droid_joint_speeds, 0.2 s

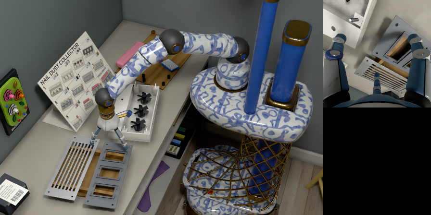R joints -50 58 -2 69 -3 54 -53, 456 420 89, 4 -7 -100, -23 97 -8, 142, tips 0 -82 147, 71 41 147, -71 41 147. Torso joints 580. Base. Camera -214 1438 1462, 28 -65 -71, -92 -38 -1

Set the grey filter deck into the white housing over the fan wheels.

[-0.34, 0.39, 0.00, -0.81, -0.03, 0.47, 0.37, 0.00, 0.000, 0.000, 0.000, 0.000, 0.000, 0.000, 0.000, 0.000, 0.000, 0.000, 0.000, 0.000, 0.00]
